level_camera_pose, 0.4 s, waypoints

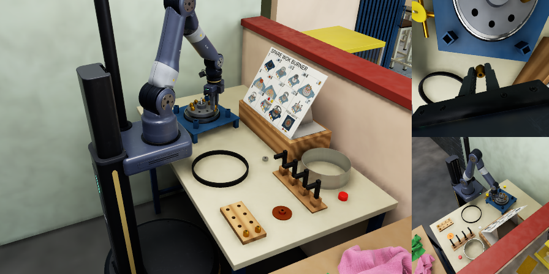R 22 798 1560, 0 100 -1, 53 1 85, 19. Base. Camera 965, -1 53 85, 100 2 0
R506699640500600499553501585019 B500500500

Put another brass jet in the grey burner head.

R503701663500600499553501585000
